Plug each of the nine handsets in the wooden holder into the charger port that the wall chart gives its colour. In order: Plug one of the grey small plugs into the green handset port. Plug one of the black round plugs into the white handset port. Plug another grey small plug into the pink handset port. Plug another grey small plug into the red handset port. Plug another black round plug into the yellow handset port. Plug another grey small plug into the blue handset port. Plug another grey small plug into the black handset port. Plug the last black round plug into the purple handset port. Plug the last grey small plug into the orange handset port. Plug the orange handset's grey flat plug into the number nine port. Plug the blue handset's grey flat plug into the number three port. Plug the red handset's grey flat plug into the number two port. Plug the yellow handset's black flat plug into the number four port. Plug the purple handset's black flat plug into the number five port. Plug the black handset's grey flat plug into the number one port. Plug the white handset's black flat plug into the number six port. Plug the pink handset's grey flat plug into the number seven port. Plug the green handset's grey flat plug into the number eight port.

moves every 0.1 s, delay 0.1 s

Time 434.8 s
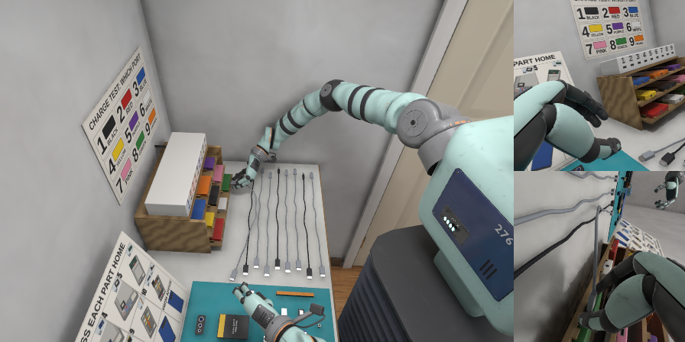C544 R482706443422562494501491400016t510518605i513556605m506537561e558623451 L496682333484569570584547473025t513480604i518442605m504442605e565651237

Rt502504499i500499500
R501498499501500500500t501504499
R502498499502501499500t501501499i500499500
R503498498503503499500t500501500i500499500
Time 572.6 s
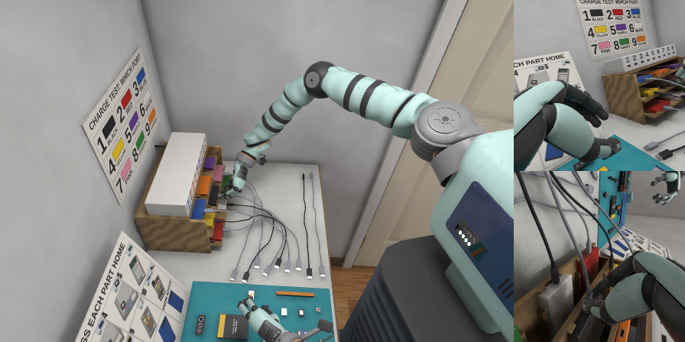C544 R474693419429571496507501400000t515531604i514548606m506538553e541601434 L499682325484569570584547473025t513480604i518442605m504442605e568651230

R500499499500504500500t499519492i503479490e495495495
R501499498501504500500t499516494i503482493e502497502
R502499498501504500500t498513495i502484494e504500505
R503498499t499511496i502486495e505500505
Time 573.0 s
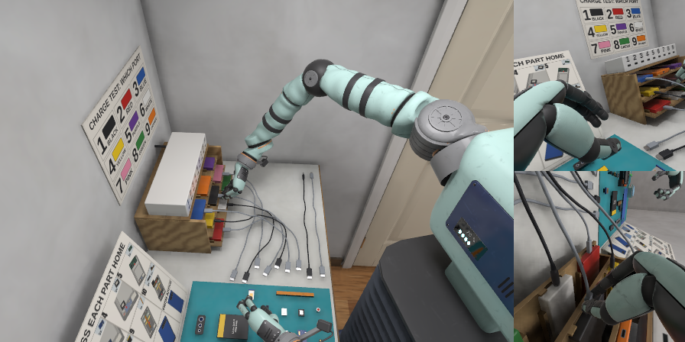C544 R474694419430571500501501400000t513531604i513549606m506537553e541599434 L499682326484569570584547473025t513480604i518442605m504442605e568650230

R503498499500501501500t499510496i502487495
R503498499t499508497i501490496
R504498499t499505499i500493498
Rt500505499i501495499m500500502e503502502
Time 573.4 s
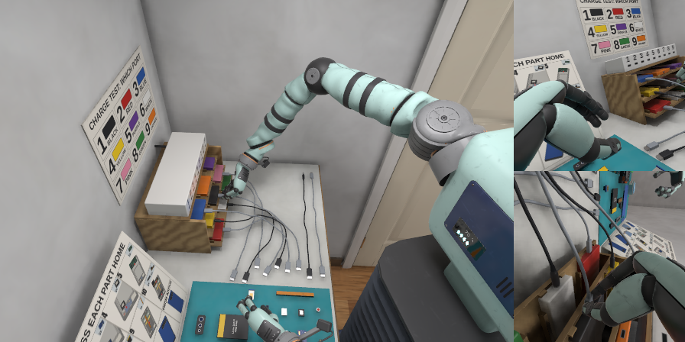C544 R475694419429570501500501400001t512529604i513549606m506537553e542599435 L499682326484569570584547473025t513480604i518442605m504442605e568651230

Rm500500503
hold
hold
hold
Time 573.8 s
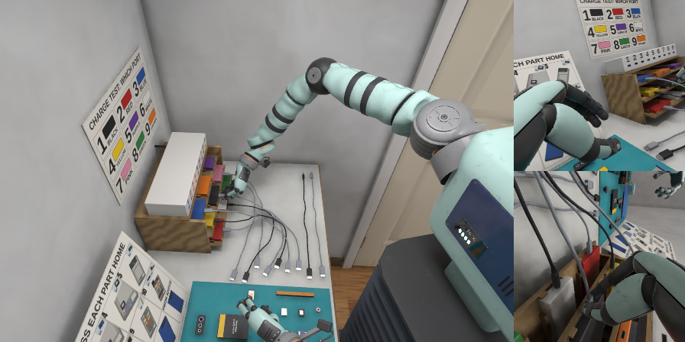C544 R475694419429570501500501400002t512529605i513549606m506537556e543600436 L499682326484569570584547473025t513480604i518442605m504442605e568650230

Rt501505499i501495499
Rt500502500i500498500
Rt500499500i500501500
Rt500499500i500501500
Rt500498499i500502499
Rt500497500i500503500
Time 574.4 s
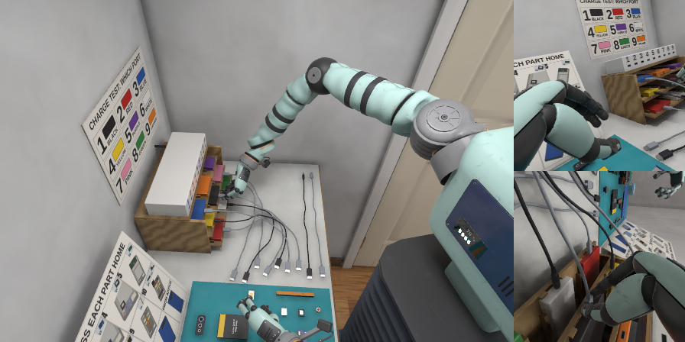C544 R475694419429570501500501400004t512527605i513551607m506538556e543599436 L499682325484569570584547473025t513480604i518442605m504442605e568650230

Rt500494500i499507499m500500501
Rt500496500i499504499m500500502
Rt501499500
hold
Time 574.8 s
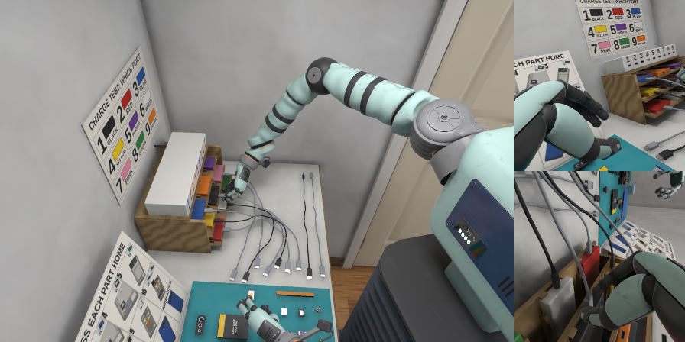C544 R475694419429570501500501400010t512524605i512555605m506538558e543599436 L499682326484569570584547473025t513480604i518442605m504442605e568650230

Ri500499500m499500502
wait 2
R502496499m500500502
R504493499
R508489499m500500502
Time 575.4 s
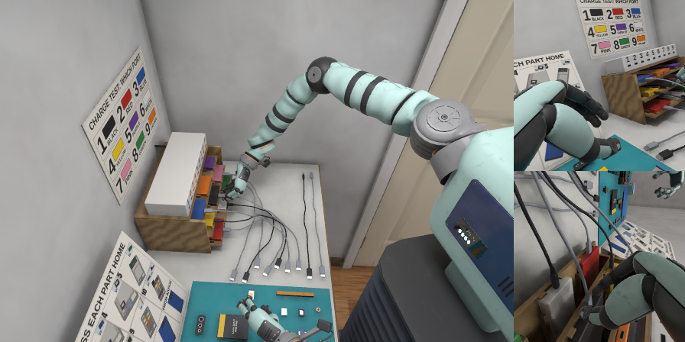C544 R475693419429570501500501400009t513524605i513555605m505537560e544598436 L499682326484569570584547473025t513480604i518442605m504442605e568650230

R511486499
R514486499500501500500m500500501
R516488499500502500500
R518492499500507501500m500500501
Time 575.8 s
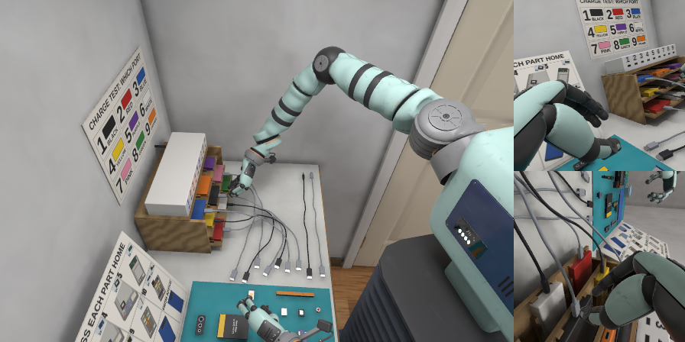C544 R481688419429570502498501400009t513524605i513555605m505537561e549593440 L499682325484569570584547473025t513480604i518442605m504442605e568650230

R520497499500513501500
R521498502501516501500
R522498505501516502500
R523499507501517502500
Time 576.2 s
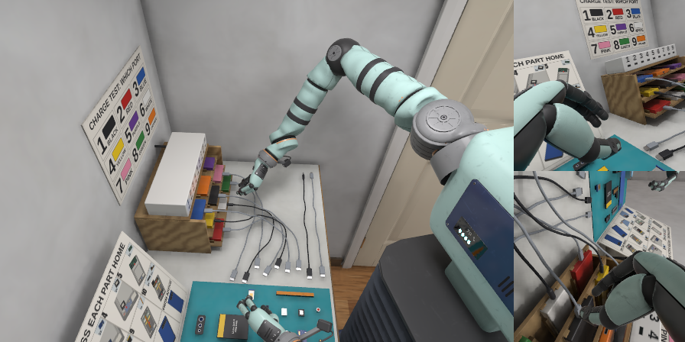C544 R490687420430569519476502403009t513524605i513555605m505537562e558591445 L499682326484569570584547473025t513480604i518442605m504442605e568650230

R522499510502517501500
R521499512502517501500
R520499513501517502500
R521500515502518502500
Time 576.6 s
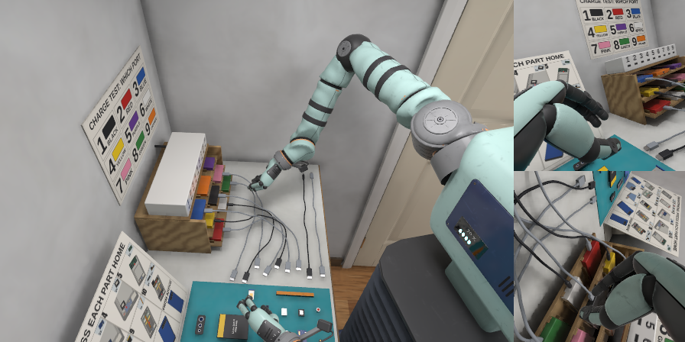C544 R499687426436567538452503412009t513524605i513555605m505537562e564590448 L499682325484569570584547473025t513480604i518442605m504442605e568650230

R521500515502518502500
R521500516502517501500
R521499516502517501500
R521499515502518502500
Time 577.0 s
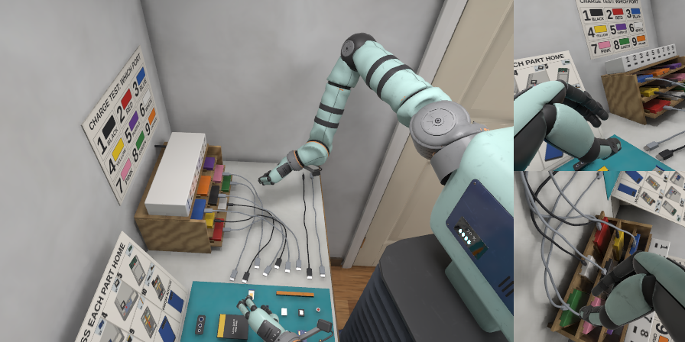C544 R508688434447565555430504428009t513524605i513555605m505537562e567590449 L499682326484569570584547473025t513480604i518442605m504442605e568650230

R522499514502518502500
R524500513502517501500
R525501512501517502500
R528504512501517502500e495507499
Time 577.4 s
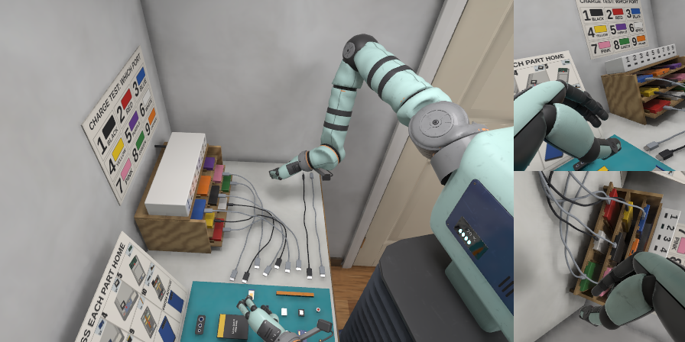C544 R519689440462562568414503449009t513524605i513555605m505537562e568591449 L499682325484569570584547473025t513480604i518442605m504442605e568650230

R530507513502518501500
R531510514502518501500
R532513513502518502500
R530515513502518502500
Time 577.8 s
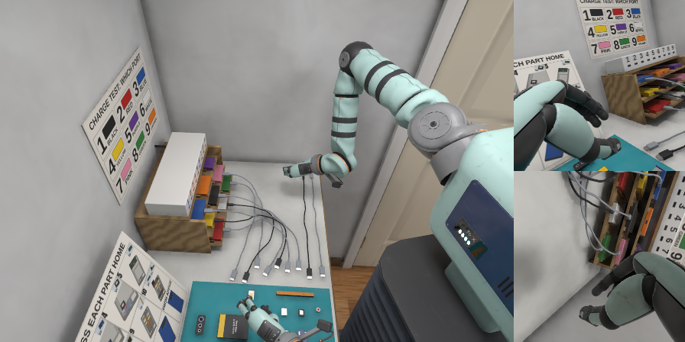C544 R533694446481560577403502474009t513524605i513555605m505537562e566598449 L499682325484569570584547473025t513480604i518442605m504442605e568650230

R527517513502517501500
R521517512502516501500
R515517511502515502500
R509517509501512501500
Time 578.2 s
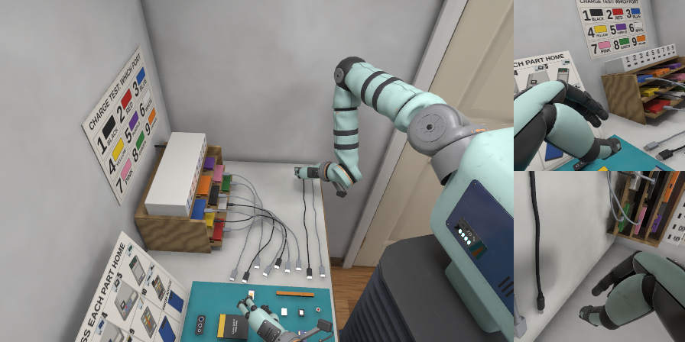C544 R543702452499558581400500498009t513524605i513555605m505537562e564608448 L499682326484569570584547473025t513480604i518442605m504442605e568650230

R506517507500507500500e493517495
R503516506500504500500e493515494
R501514504501503500500
R502509503
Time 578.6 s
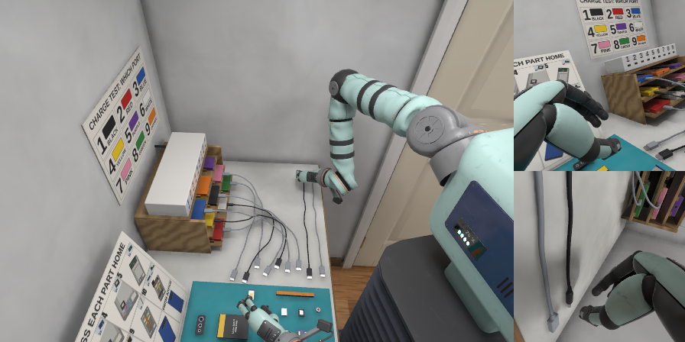C544 R545709455505557582400500506009t513524605i513555605m505537562e562614446 L498682325484569570584547473026t513480604i518442605m504442605e568650230

R502505501
R501501500
hold
hold
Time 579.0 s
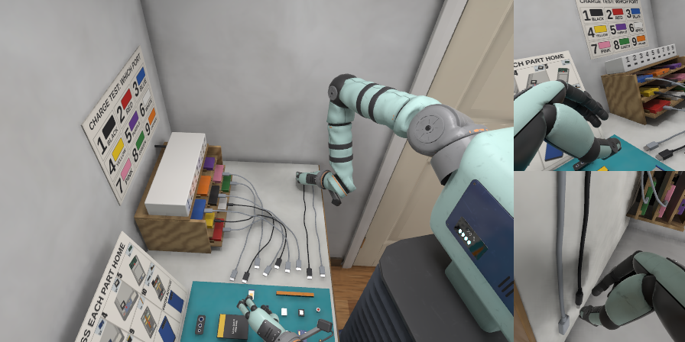C544 R545711456506557582400500506009t513524605i513555605m505537562e562616446 L499682325484569570584547473026t513480604i518442605m504442605e568650230

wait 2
R500499500500501501500
R500500501
R500502501
R500503501
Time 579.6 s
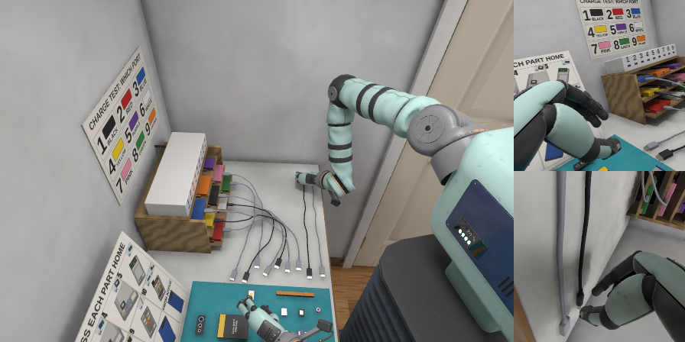C544 R544712456506557582400500507009t513524605i513555605m505537562e562617445 L499682325484569570584547473026t513480604i518442605m504442605e568650230

R500503501
R500503500
R501503499
R501502499
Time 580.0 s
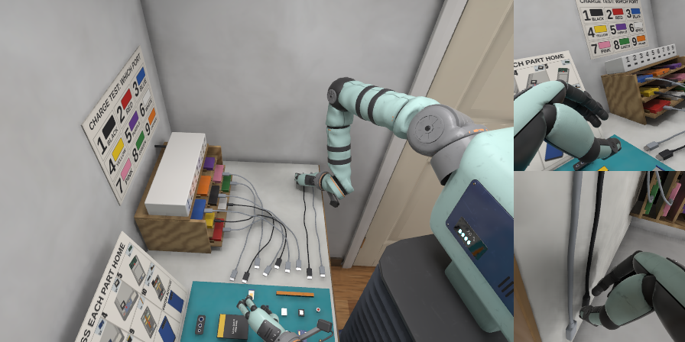C544 R544714457506557582400500507009t513524605i513555605m505537562e561619445 L499682326484569570584547473026t513480604i518442605m504442605e568650230

R501502499
R501502499
R501502500
R501498500
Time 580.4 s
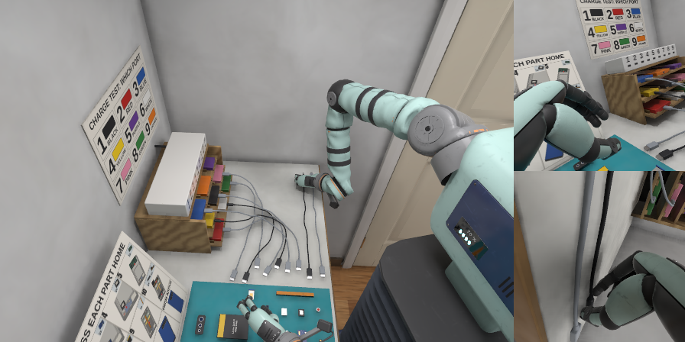C544 R544715457506557582400499507009t512524605i512555605m505537562e561620444 L499682325484569570584547473026t513480604i518442605m504442605e568650230

hold
hold
hold
hold
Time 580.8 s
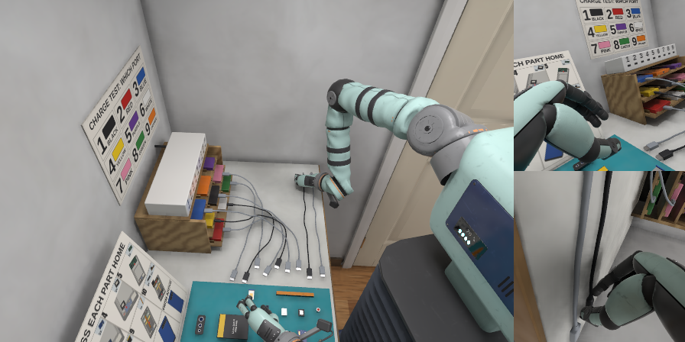C544 R544715457506557582400500507009t512524605i513555605m505537562e561619445 L499682325484569570584547473026t513480604i518442605m504442605e568650230

hold
Rt501506500i501495500
hold
Rt501506500i501494500
Rt501506500i501494500
Rt500506500i500493500
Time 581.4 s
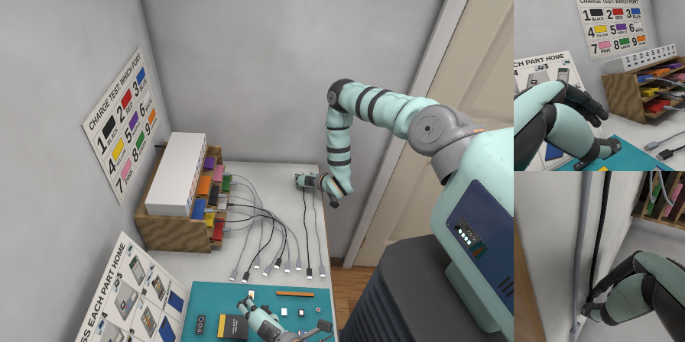C544 R544715457506557582400500507002t513529605i513551606m505537562e561619445 L499682325484569570584547473026t513480604i518442605m504442605e568650230

R501500500t500506499i501493499
Rt500504498i501494498
Rt501508496i501491496m500499498
R502499500i502491496m500500497
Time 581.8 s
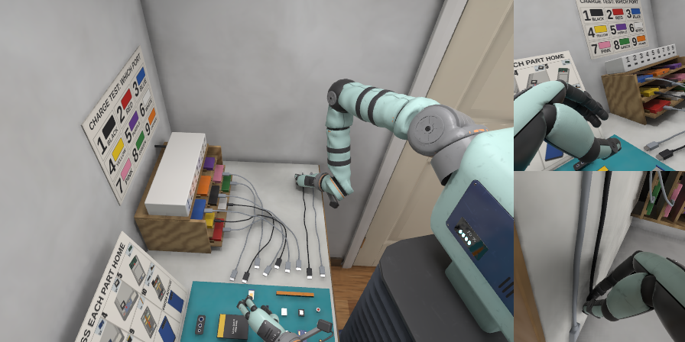C544 R544715457506557582400499507000t512531605i513549606m505537562e561619445 L499682325484569570584547473026t513480604i518442605m504442605e568650230

Rt501509498i502489497
Rt501508498i502490497m500500497
hold
hold
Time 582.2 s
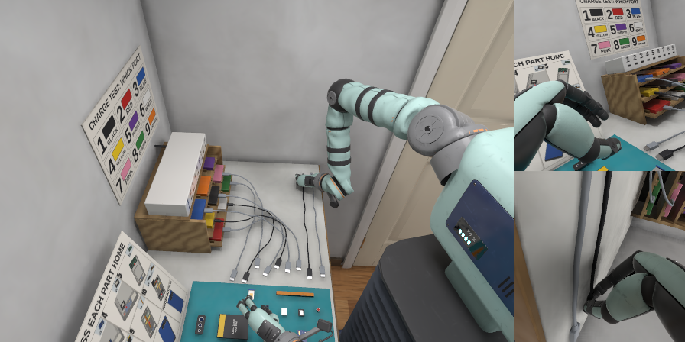C544 R544715457506557582400499507000t512532605i513549606m505537559e561619445 L499682325484569570584547473026t513480604i518442605m504442605e568650230

R501498499m500500497
R501496499
R501494500t501507498i501491497
R501492500t501505499i500493498
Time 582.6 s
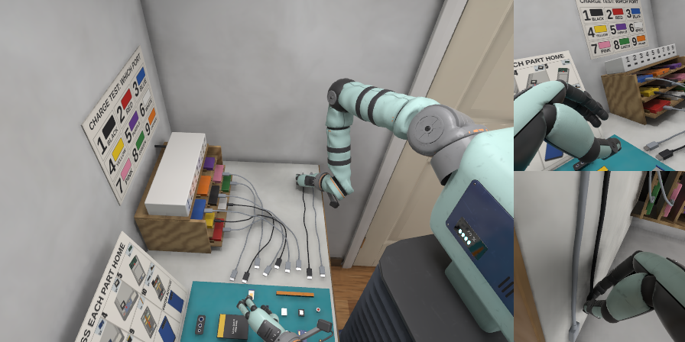C544 R544714457506557582400500507000t512532605i514549606m505537556e562618445 L499682326484569570584547473026t513480604i518442605m504442605e568650230

R501487499500499500500
R501483499500497500500m500500501
R500479500500493499500t501507498i501494498
R500474501500490498500
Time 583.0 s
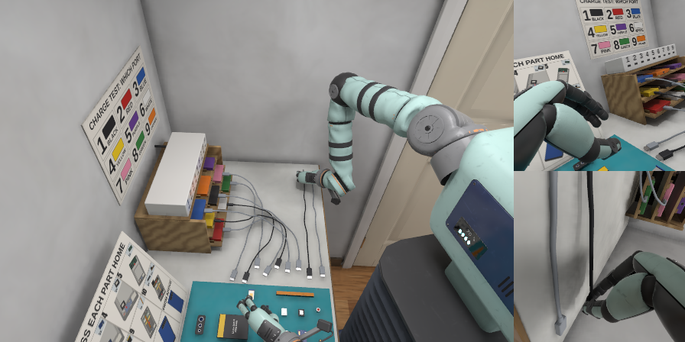C544 R544709457503558582400500504000t512531605i513548606m505537556e563612447 L499682325484569570584547473026t513480604i518442605m504442605e568650230

R498470502500487498500
R496467502500485498500
R494467502500484498500t501507498i501492498
R492468502500483498500t501508497
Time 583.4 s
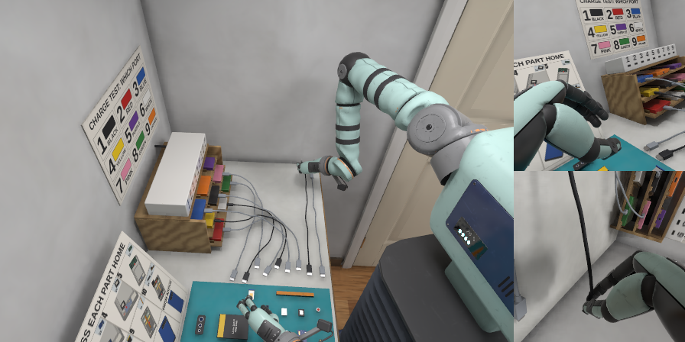C544 R542696457489558581401504484000t512531605i513549606m505537556e570596451 L499682326484569570584547473026t513480604i518442605m504442605e568650230

R490471501500483498500t502509497i502491497m500500499
R487475499500483498500
R483478498501482498500m500500498
R478479497500482498500i501491497
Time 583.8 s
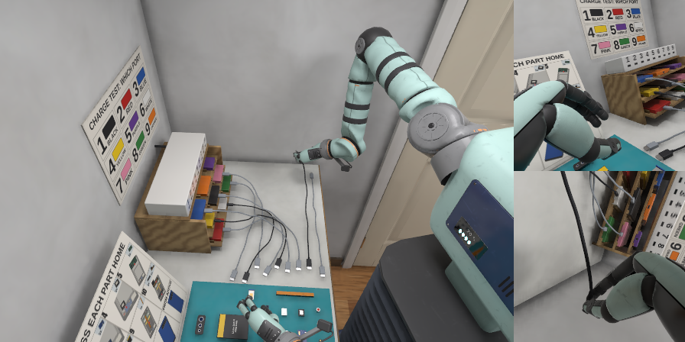C544 R536685457471559576409507459000t513532605i514548606m505537556e579583451 L499682325484569570584547473026t513480604i518442605m504442605e568650230

R474480496500483497500
R471481496500483497500
R470484495500483498500
R470487494500483498500
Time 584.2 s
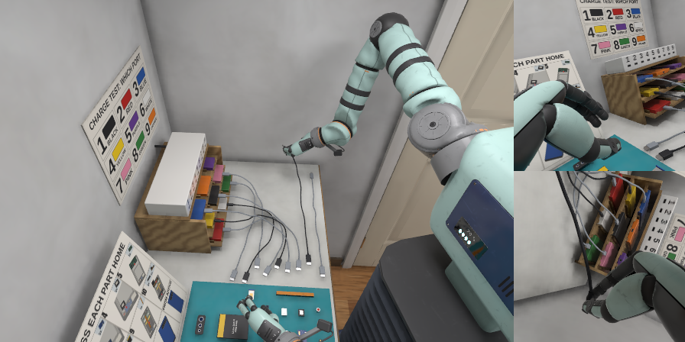C544 R523677456455560566423511437000t513532605i514548606m505537555e583577450 L499682325484569570584547473026t513480604i518442605m504442605e568650230

R471492494500482498500
R472496493500483498500
R473498491500483497500
R473498490500483497500t500507498i501492498
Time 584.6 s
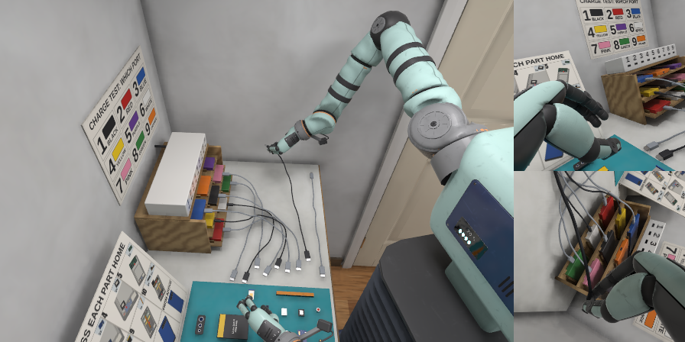C544 R510675453441562553442514420000t513532605i513548606m505537555e581578450 L499682326484569570584547473026t513480604i518442605m504442605e568650230

R473499489500483498500t500508497i501491497
R472499488500483498500
R472500488500483497500
R472501489500483497500t501508498
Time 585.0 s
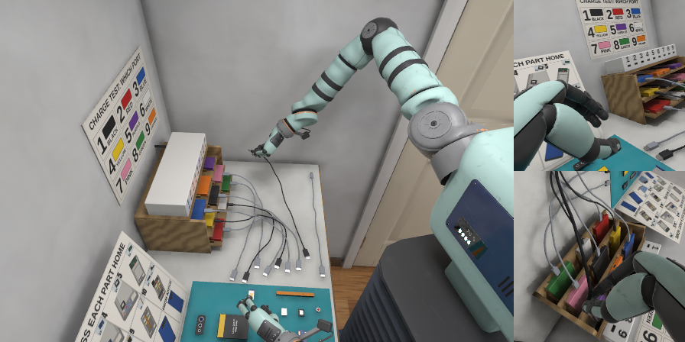C544 R496675448433564536465516408000t513531605i513548606m505537554e574583450 L499682326484569570584547473026t513480604i518442605m504442605e568650230

R473502490500485498500t501509498
R475504492500487498500e469510490
R476506494500490498500t501507498i501494498e462507485
R477507495500493499500t501506498m500500501e462506482
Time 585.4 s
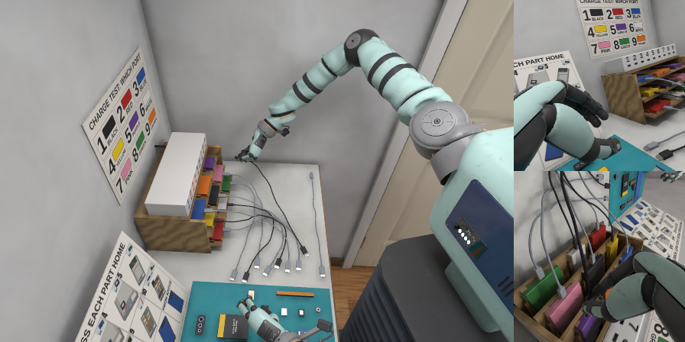C544 R484678444429567521487516402000t513531605i513548606m505537554e561588446 L499682326484569570584547473026t513480604i518442605m504442605e568650230

R481508496500496499500m500500502e467508483
R485507497501497500500t500506498e473507483
R491506498501498500500e479506487
R495503498e486505491
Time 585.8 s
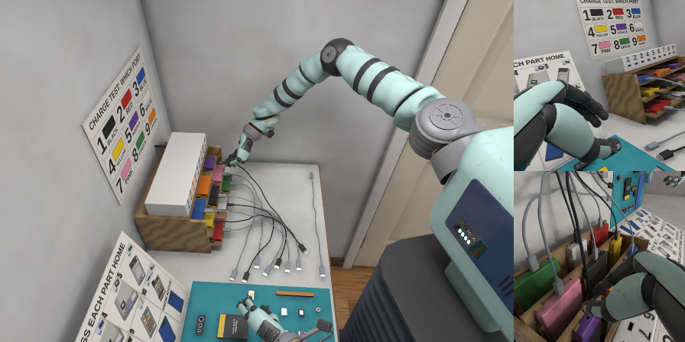C544 R476682443428568516494516402000t513531605i513548606m505537556e549591440 L499682325484569570584547473026t513480604i518442605m504442605e568650230

R498499499e492502495
hold
R501498499
hold
